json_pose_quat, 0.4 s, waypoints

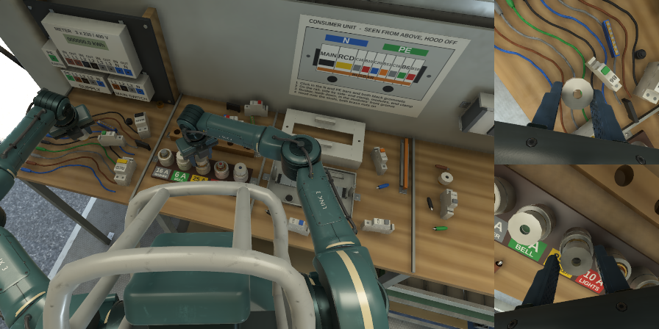R 549 28 77, 5 2 -100, 38 -92 1, 44. L 642 371 155, 32 13 -94, 38 -92 0, 35. Base. Camera -1 -48 943, 50 -6 -86, -14 -99 -1
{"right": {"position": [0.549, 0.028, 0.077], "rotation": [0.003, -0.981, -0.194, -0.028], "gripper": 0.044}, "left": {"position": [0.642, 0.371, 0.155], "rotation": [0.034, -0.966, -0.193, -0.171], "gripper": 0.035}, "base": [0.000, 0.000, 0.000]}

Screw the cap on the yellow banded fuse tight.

{"right": {"position": [0.550, 0.028, 0.077], "rotation": [-0.002, -0.960, -0.281, -0.002], "gripper": 0.004}, "left": {"rotation": [0.033, -0.966, -0.192, -0.171], "gripper": 0.000}}
